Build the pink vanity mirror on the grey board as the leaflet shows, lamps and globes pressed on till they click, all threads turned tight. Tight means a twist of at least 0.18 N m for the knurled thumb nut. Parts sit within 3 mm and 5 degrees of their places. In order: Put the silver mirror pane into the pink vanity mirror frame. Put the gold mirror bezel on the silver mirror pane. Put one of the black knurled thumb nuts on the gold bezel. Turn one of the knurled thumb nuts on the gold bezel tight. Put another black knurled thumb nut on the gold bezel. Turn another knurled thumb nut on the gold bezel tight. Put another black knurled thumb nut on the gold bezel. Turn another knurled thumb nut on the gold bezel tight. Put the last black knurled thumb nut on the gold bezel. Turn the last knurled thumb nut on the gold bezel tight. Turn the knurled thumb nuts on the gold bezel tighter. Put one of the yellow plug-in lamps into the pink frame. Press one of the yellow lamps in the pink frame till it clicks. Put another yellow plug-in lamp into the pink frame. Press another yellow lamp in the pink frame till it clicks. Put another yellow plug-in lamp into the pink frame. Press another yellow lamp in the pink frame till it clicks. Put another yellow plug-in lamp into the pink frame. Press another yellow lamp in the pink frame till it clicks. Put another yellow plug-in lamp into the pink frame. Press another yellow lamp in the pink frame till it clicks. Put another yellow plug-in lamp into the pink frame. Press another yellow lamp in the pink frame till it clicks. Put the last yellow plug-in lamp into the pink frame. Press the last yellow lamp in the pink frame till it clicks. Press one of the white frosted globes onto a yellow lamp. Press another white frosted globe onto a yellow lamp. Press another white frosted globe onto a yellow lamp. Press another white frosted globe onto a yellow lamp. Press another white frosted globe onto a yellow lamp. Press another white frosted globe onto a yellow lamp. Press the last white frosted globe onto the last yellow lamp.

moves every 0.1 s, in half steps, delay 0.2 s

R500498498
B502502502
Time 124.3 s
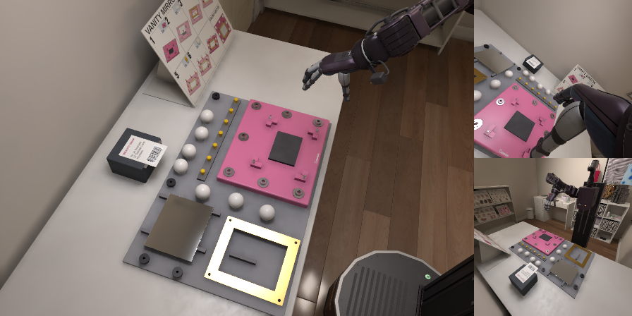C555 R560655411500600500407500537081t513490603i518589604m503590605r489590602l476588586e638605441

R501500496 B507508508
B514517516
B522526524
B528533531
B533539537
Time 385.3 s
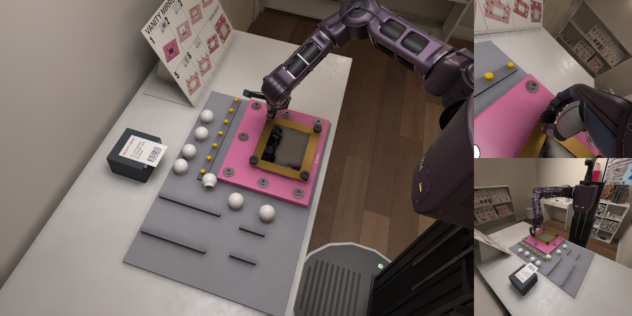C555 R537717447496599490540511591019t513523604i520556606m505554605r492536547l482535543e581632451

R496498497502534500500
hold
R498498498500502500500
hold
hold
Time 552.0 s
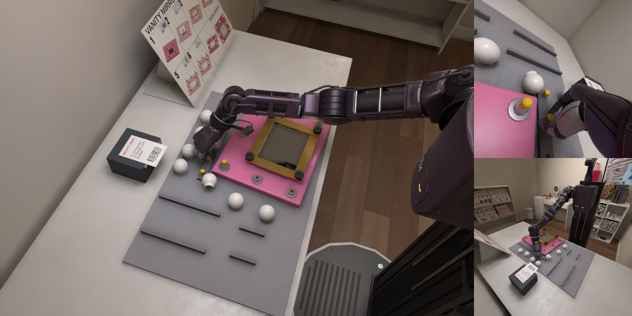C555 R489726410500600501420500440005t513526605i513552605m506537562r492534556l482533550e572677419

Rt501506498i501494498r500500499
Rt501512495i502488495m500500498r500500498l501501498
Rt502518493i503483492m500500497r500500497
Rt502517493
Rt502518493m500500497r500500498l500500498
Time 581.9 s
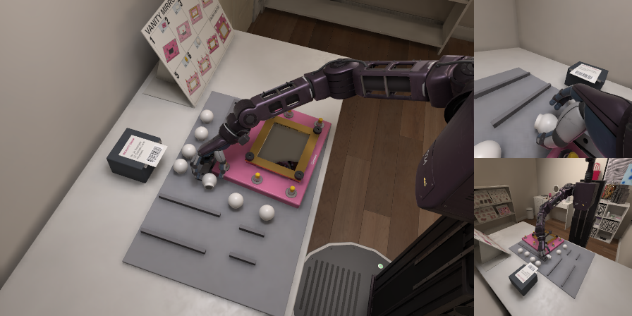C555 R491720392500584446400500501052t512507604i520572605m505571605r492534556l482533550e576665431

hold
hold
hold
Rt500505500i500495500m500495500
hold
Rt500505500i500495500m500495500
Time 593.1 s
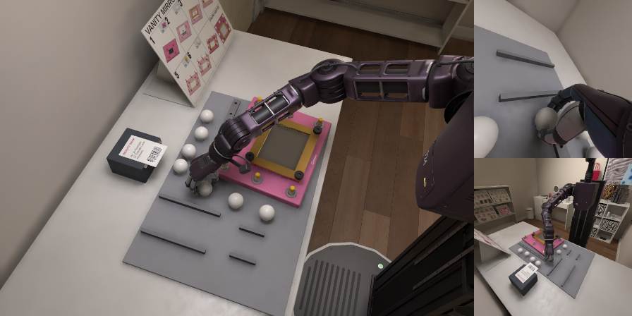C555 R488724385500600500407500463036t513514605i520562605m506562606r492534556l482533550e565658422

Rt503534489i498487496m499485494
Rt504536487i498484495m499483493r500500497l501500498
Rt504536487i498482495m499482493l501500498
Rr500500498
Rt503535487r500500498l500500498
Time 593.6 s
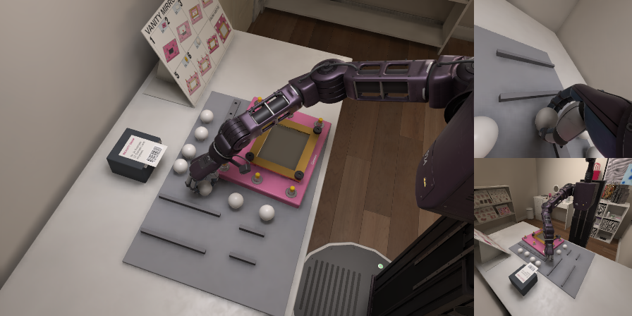C555 R488724385500600500407500463032t513516604i520560605m505561605r492534554l482533548e565658422

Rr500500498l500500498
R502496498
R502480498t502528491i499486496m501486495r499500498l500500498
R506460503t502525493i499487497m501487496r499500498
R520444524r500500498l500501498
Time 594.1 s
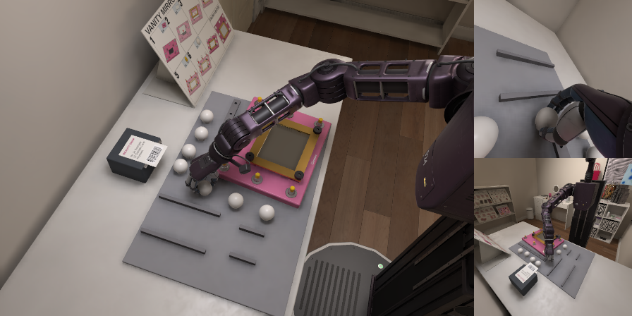C555 R488724385500600500407500463032t513516604i520560605m504560605r492533551l483533546e565658422

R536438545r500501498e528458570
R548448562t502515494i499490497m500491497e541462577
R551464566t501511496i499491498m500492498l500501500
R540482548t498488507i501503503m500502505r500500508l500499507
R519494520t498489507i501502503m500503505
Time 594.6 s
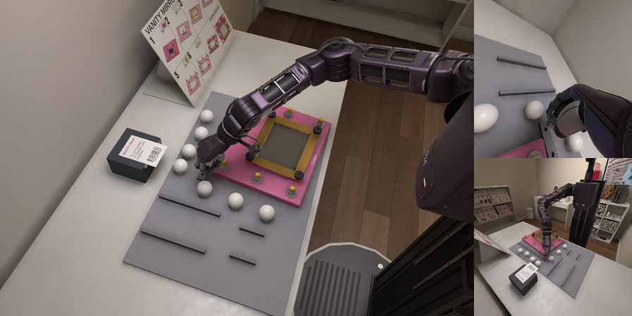C555 R494711393500600500407500463000t514540598i519548603m505547601r492534548l482534543e571650436

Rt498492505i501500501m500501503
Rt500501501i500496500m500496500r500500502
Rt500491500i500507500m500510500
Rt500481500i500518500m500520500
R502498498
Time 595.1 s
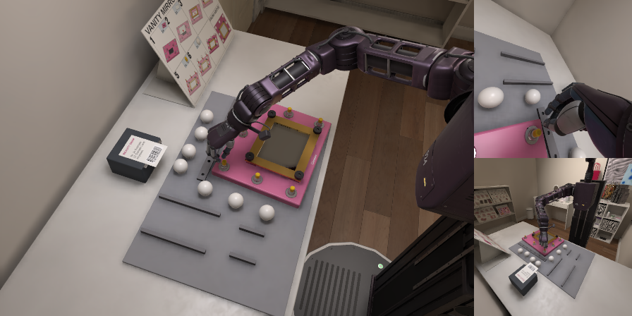C555 R499709400500600500407500463002t512532604i520547605m505545605r492534556l482533550e576649442

hold
hold
hold
hold
hold
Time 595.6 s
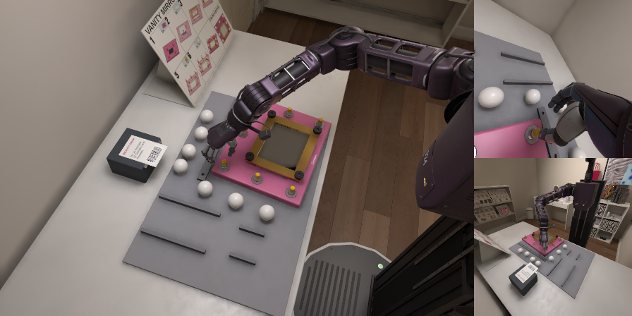C555 R499709400500600500407500463039t512513604i520565605m505565605r492534556l482533550e576649442

R497500493t500493500i500507500m500507500
R488506479
R477512461
R462518440
R456520433
R464516444
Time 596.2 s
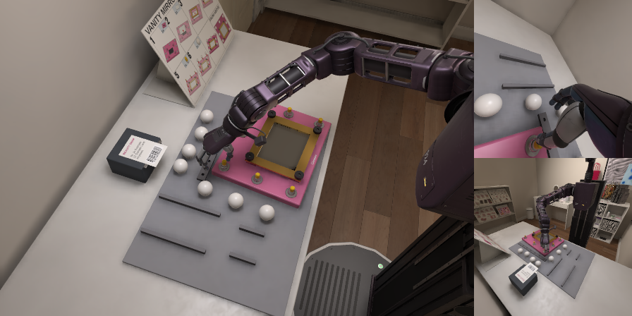C555 R495710395501600500407500463053t512507604i520572605m505572605r492534556l482533550e573650439

R477510461
R489504482
R497500493
hold
hold
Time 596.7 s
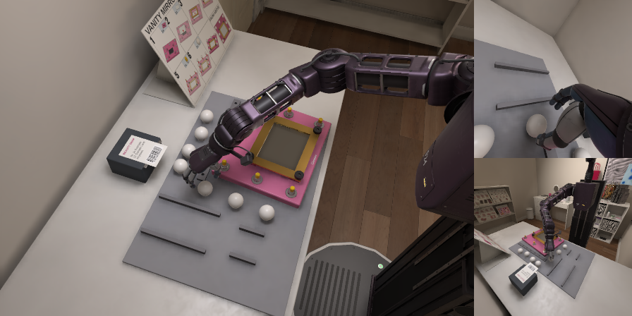C555 R488714384501600500407501463054t512506604i520572605m505572605r492534556l482533550e565653426

R500520498
R500542498
R500550498
R500542498
R502526498
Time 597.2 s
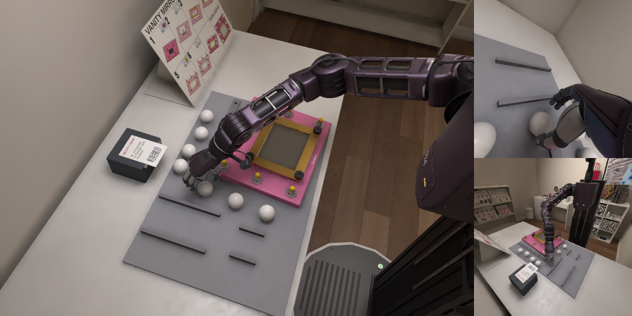C555 R488720385501600500407500463054t512506604i520572605m505572605r492534556l482533550e565655424

hold
hold
R500498498t500506500i500495500m500495500
hold
Ri500495500m500495500
Rt500505500i500495500m500495500
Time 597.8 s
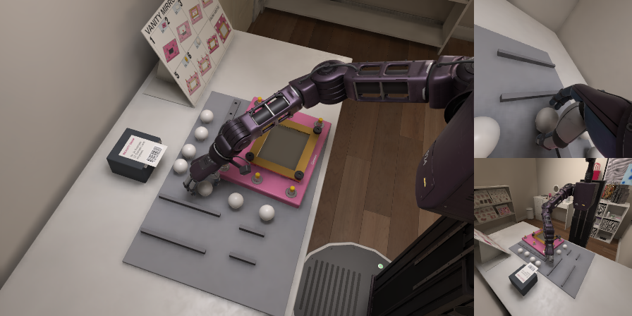C555 R488724385500600500407500463052t512507604i520571605m505572605r492534556l482533550e565659422

Rt500504500i500495500m500495500
Rt500504500i500495500m500495500
Rt500504500i500495500m500495500
Rt500499500i499500500m500495500
Rt500501500i499499500m501500500
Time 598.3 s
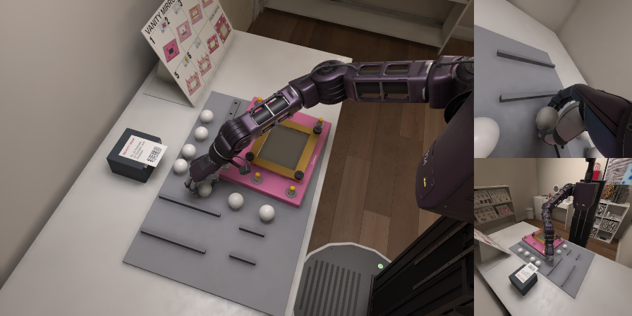C555 R488724385500600500407500463037t512514604i520563605m505563605r492534556l482533550e565659422

Rt501515497i499494499m500495498r500500499l500500499
Rt502528492i499487497m500490496r500500497l501500498
Rt502526493
Rt502526493i498486497m500487496l501500498
Ri498485497m499486496r500500498l500500498
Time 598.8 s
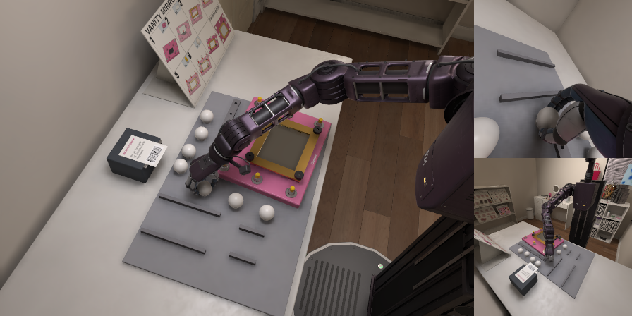C555 R488724385500600500407500463033t513516604i520562605m505561605r492534555l482533549e565659422

Rt503526492r500500498l500500498
Rt503528491m499486495r500500498l500500498
Ri498485496m500486495r500500498l500500498
R502496498t503529491r500500498
R502480498t503530490r500500498l500501498e498486510
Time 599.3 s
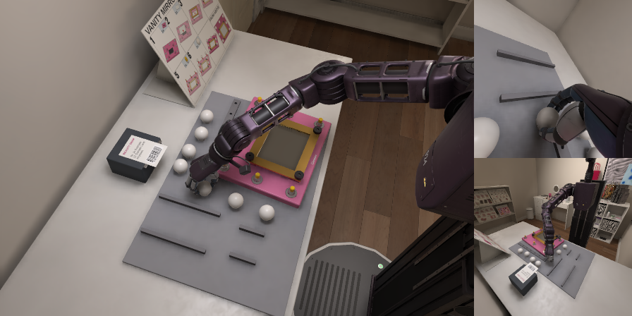C555 R488724384500600500407500463032t513516604i520561606m504561605r492533551l482533546e565659422

R505460505i499484495m500485494r500501498e502472525
R520444524t503531489
R536438545t503533488i498483495m500484494l500501499
R547446564t504535487i497483495m500483494r499501499
R550464568500500500500
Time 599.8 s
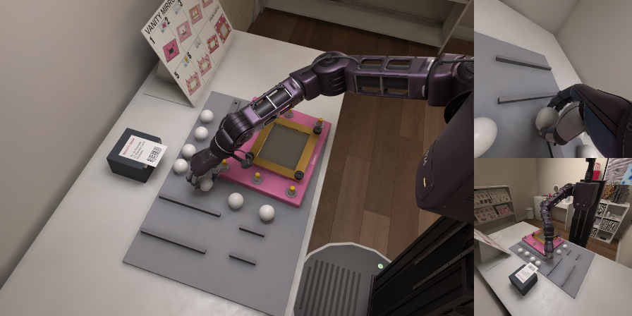C555 R489717387500600500407500463031t513516604i521560605m505560605r492534548l482534544e567654428

R542480557l500501499
R532494538
R517498517
Rr500501499
R500498498
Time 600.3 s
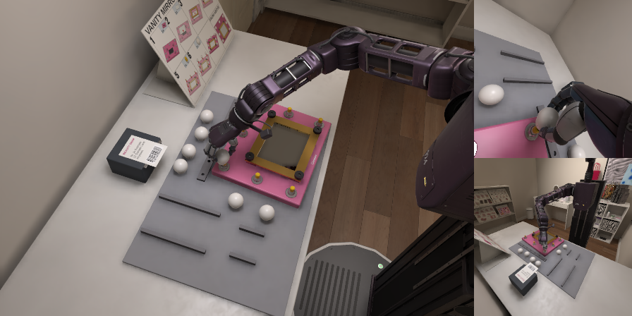C555 R500709402500600500407500464031t513516604i520560605m505560605r491535547l482535543e578649443

hold
R500502498
R502516498
R502530498
R502534498
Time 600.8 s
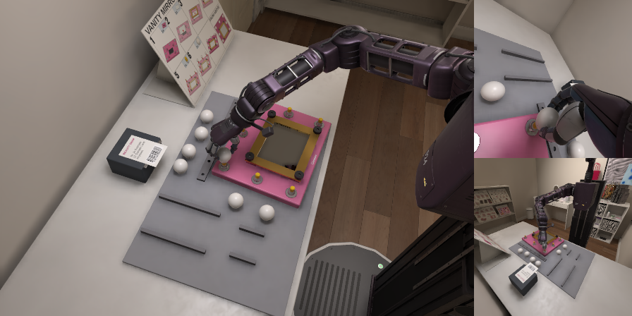C555 R501709403500600500407500464031t513516604i520560605m505560605r491536547l482535542e579649444

R502532498
R503528496
R503524496
R500522498e497504495
R500524498
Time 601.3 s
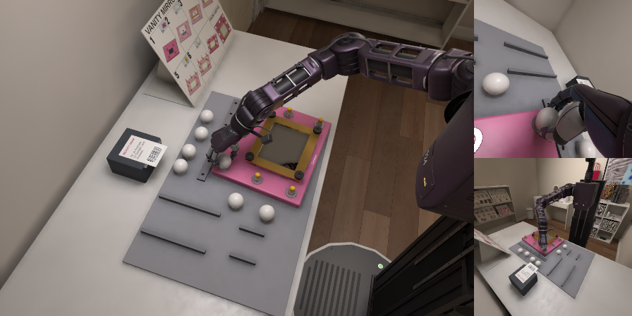C555 R501717403500600500407500463031t513516604i520560605m505560605r491536547l482535542e579653442

R500524498
R502522498
R502506498
R500492498
R500492498
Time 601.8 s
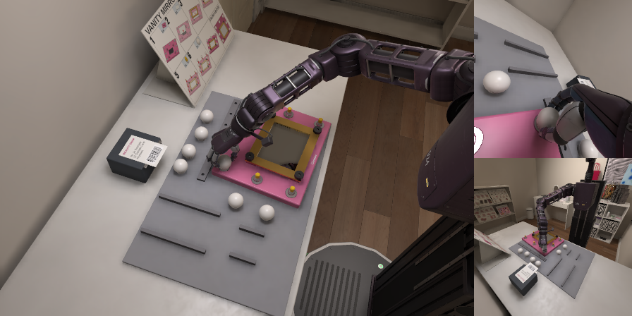C555 R501718403499600500407499464031t513516604i519560605m505560605r491536547l482535542e578653442

hold
hold
hold
R500478498
R500460498
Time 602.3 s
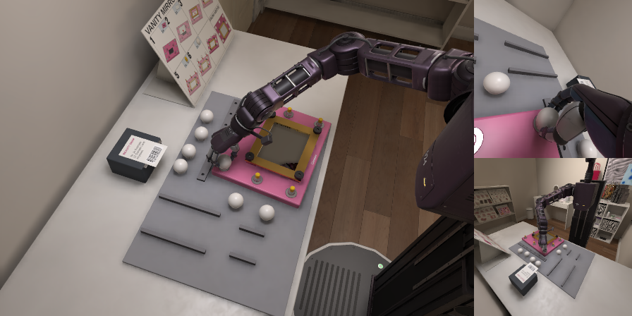C555 R501717403500600500407500463031t513516604i519560605m505560605r491536547l482535542e578653442

R505452497
R511454494
R536470482
R564492471
R584504463
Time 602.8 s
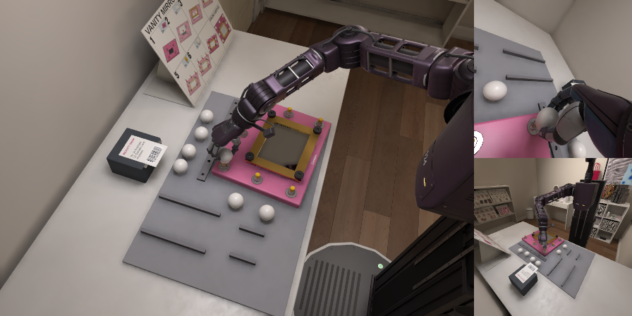C555 R502708402500600500407500464031t513516604i519560605m505560605r491536547l482535542e579649445

R589508460
R574508465e530510516
R551506475
R527502487
hold
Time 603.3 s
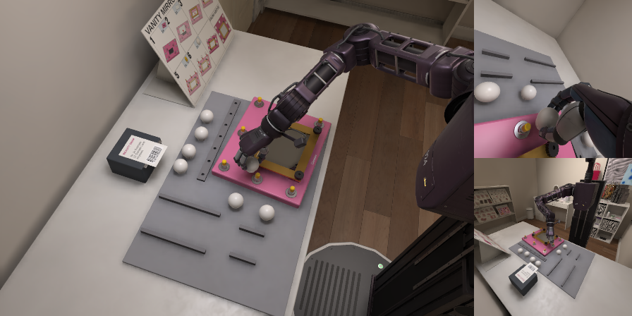C555 R521708394499600500407500464031t513516604i519560605m505560605r491536547l482535542e588651451

hold
hold
hold
R500516498
R503532496
R503536496
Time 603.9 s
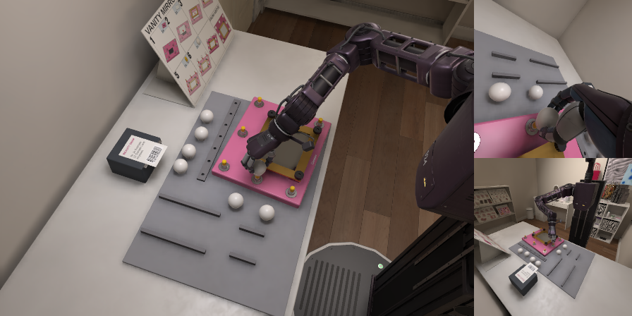C555 R524709393500600500407500464031t513516604i519560605m505560605r491536547l482535542e590652451

R500532498
R500528498
R502524498
R502522498
R502524498
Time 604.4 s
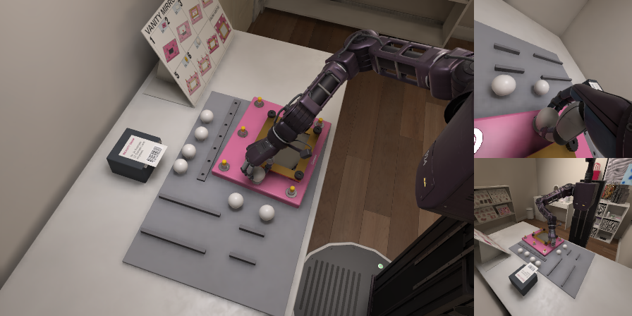C555 R525717392500600500407500463031t513516604i519560605m505560605r491536547l482535542e590656449

R500524498
R500520498
R500506498
R502492498
R500490498
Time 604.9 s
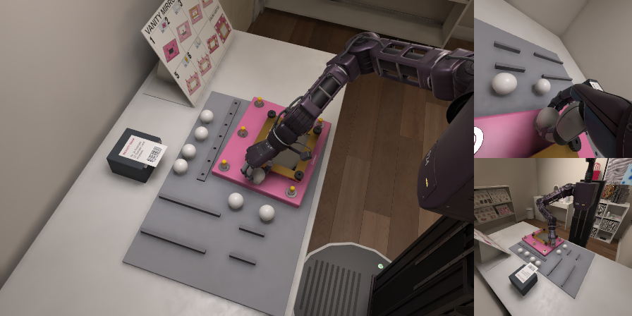C555 R525718392499600500407499463031t513516604i519560605m505560605r491536547l482535542e590657449

R500492498
hold
hold
R500478498
R500458500
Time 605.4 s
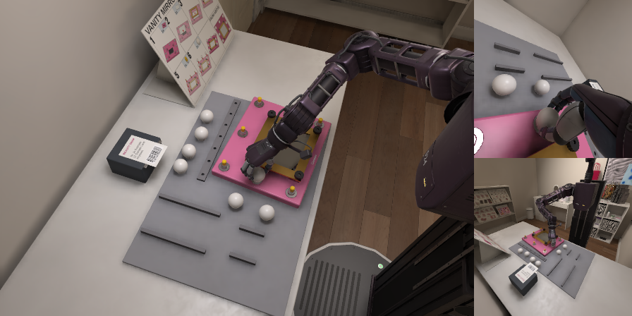C555 R525717392500600500407500463031t513516604i519560605m505560605r491536547l482535542e590657449

R499448506
R497452518e503464517
R487472548e514464521
R479494581e526468525
R475506601
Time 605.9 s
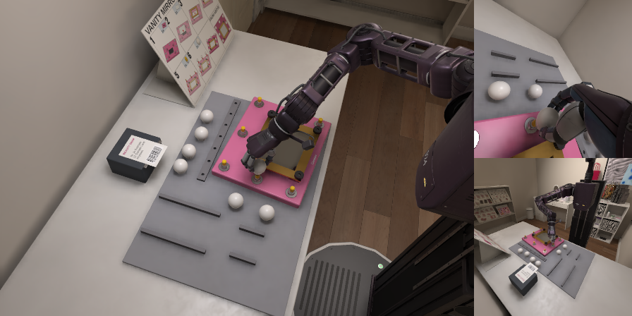C555 R524707394500600500407500464031t513516604i519560605m505560605r491536547l482535542e591651452

R474506607
R474506607
R475506603
R480504584
R485502560
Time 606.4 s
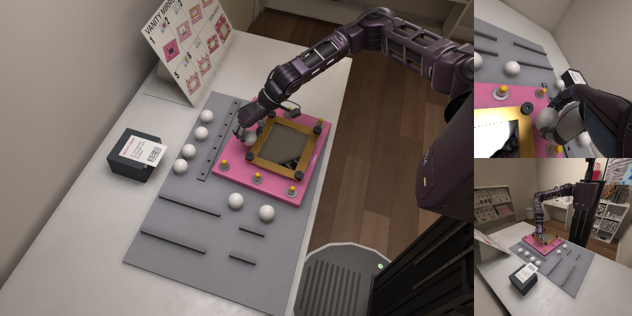C555 R518708420500600500407500463031t513516604i519560605m505560605r491536547l482535542e596644457

R492500531
R499500508
hold
hold
R503516496
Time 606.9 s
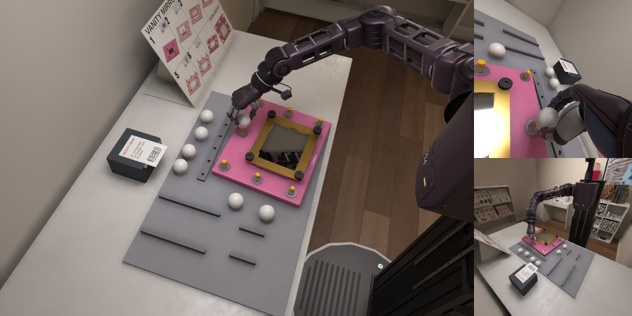C555 R514709434500600500407500463031t513516604i519560605m505560605r491536547l482535542e597644457

R503532496
R503536496
R503532496
R503528496
R501522496e495506495
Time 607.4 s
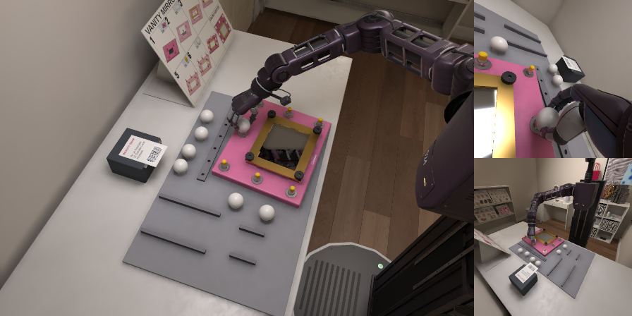C555 R515715434500600500407500463031t513516604i519560605m505560605r491536547l482535542e596646457

R502522498e495506495
R502526498e495510495
R502526498
R502522498
R502506498
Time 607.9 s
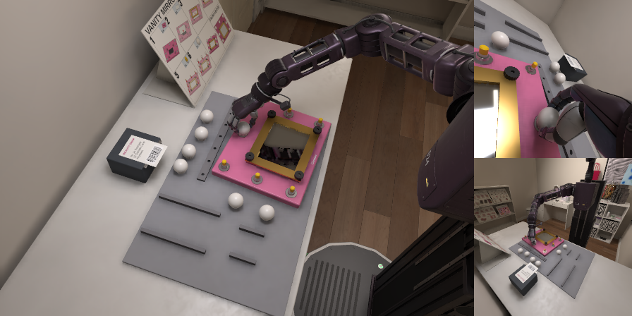C555 R515718434499600500407499464031t513516604i519560605m505560605r491536547l482535542e595648455

R502492498
R502492498
R502492498
hold
hold
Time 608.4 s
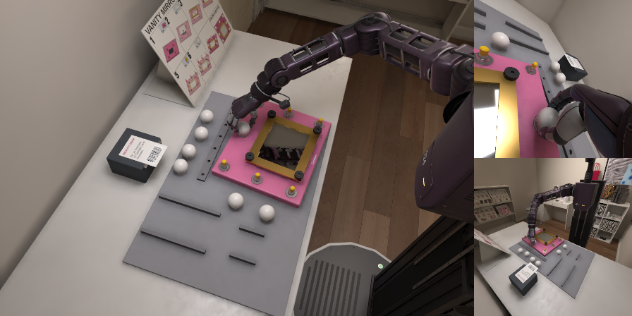C555 R515718434500600500407500463031t513516604i519560605m505560605r491536547l482535542e596647456

R502496498t502527492i499486497m500487495
Rt500510498i500495499m500495498
R502498498500500500500t500499500i500501500m500501500
R501494496t500497500i499503500m500503500
R501474496t500495500i499505500m500505500
R496454497500502500500t500487499i499514499m500513499r500500503l500499503
R474458497500516500500t500490500i500509500m500510500r500499503
R448472496500530500500t500495500m500506500r500498506l501498505
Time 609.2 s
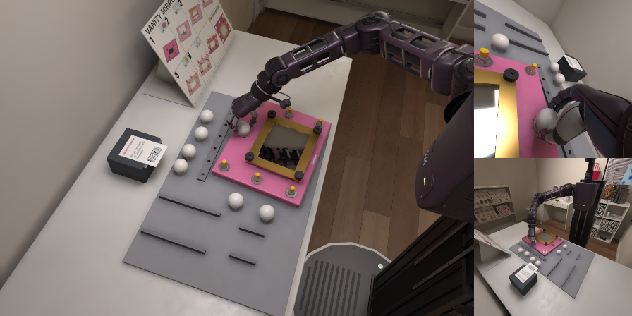C555 R515715434500600500407500463038t513513605i519564606m505564605r491536547l482535542e596647456

R434488496500538500500i501500500r500499503l500499502
R432496495500540500500l501498503
R432504495502540500500t500501500r500500502
R434508496502540500500l501499502e440510452
R434514496502540500500e437512444
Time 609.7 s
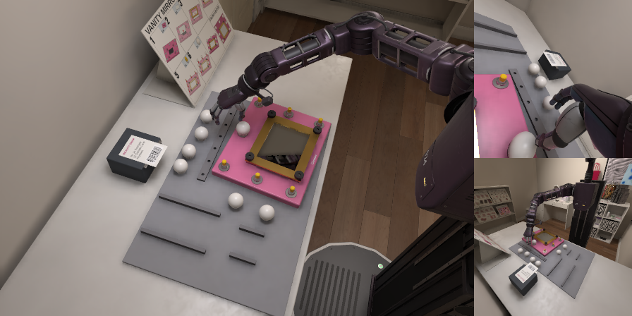C555 R502709434500600499401500488056t513505605i520573605m505573605r492534552l482533547e587645452

R436518496502540500500r500500502e436512437
R448518496502532500500l500501501e448516441
R462512497502524500500e462514450
R482508497e481508472
R494502497502504502500
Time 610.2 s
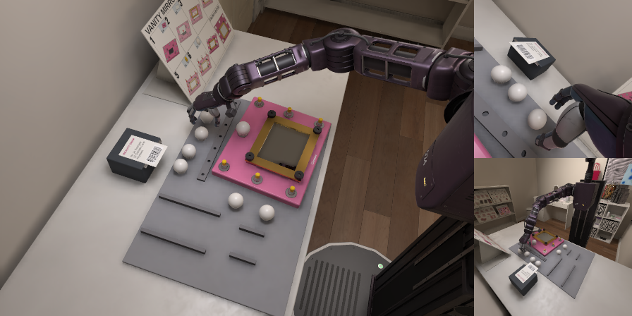C555 R485713434501600500403501522055t513505604i520573605m505573605r492534555l482532549e571648437

hold
hold
R502520498
R502542498
R500550498
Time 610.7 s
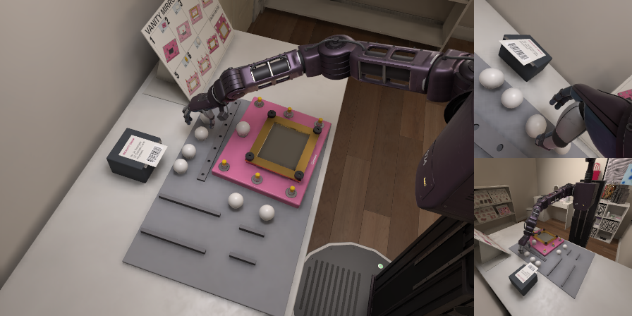C555 R482714434500600500404500528055t513505604i520573605m505573605r492534555l482533550e569649434

R500544498
R503526496
hold
hold
R500498498t500505500i500495500m501495500
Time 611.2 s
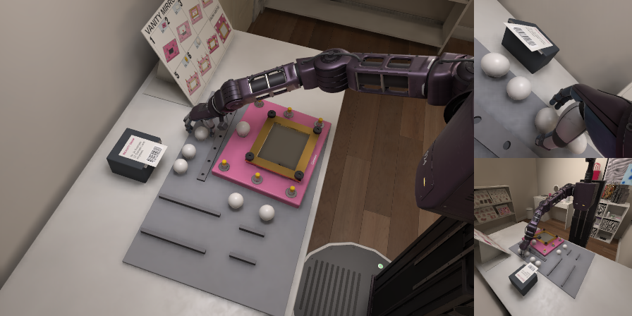C555 R482724434500600500404500528055t513505604i520573605m505573605r492534555l482533550e568655429

R500498498
Rt500505500i500495500m500495500
Rt500505500i500495500m500495500
Ri500495500m500495500
Rt499504500i500495500m500495500
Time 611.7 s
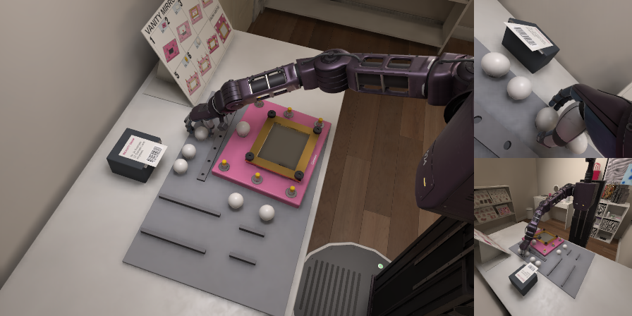C555 R483724434500600500404500528047t513509605i520568605m506569605r492534555l482533550e568655428

Rt499504500i500495500m500495500
Rt500504500i500495500m500495500
Rt500499500i499500500m500495500
Rt501506499i499497499m500497499
Rt502521496i499491498m500492497r500500498l500500499
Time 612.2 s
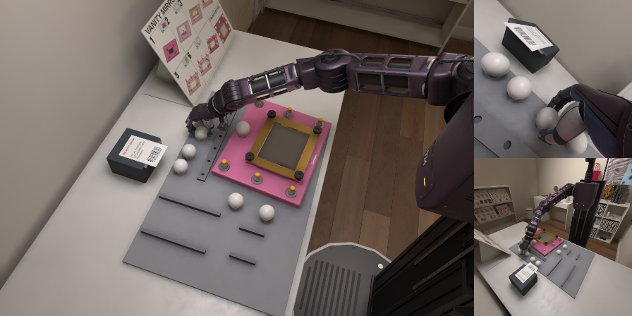C555 R483724434500600500404500528036t512513605i520562605m505562606r492534555l482533550e568655429

Rt503534489i499484496m499487494l500500498
Rt503536487i498483495m499484493r500500497l501500498
Rt503536487i498481495m499482493l501500498
Rt503534487r500500498l501500498
Rr500500498l500500498
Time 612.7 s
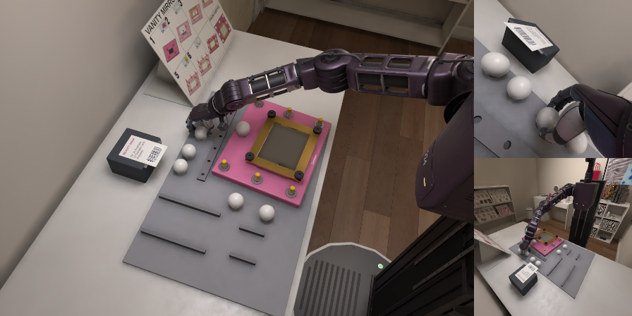C555 R483724434500600500404500528032t513516604i520561605m505560605r492534553l482533548e568655429

Rt503535487r500500498l500500498
R500496498
R503478496r500500498l500501498
R506458489
R521446465
R538448438t502535487r500501498l500501499
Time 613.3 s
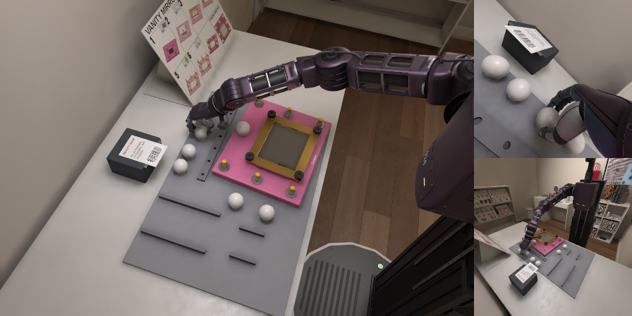C555 R483722433500600500404500527031t513516605i521560605m504560605r492534550l482533545e568654430

R547454421e521472539
R551462414
R553476412
R553488414
R544496429r500501499
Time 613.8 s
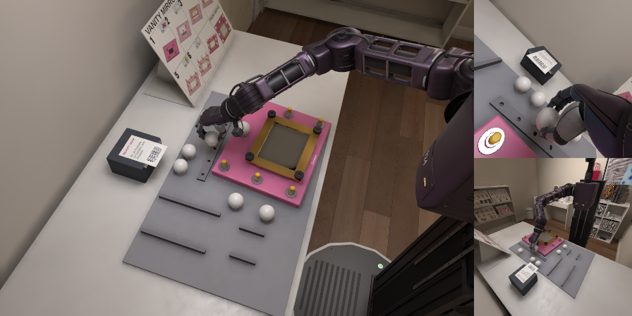C555 R493710416499600501404499528031t512516604i521560605m504560605r492535548l482535543e573648440

R530498449
R515500472
R506500487
hold
hold
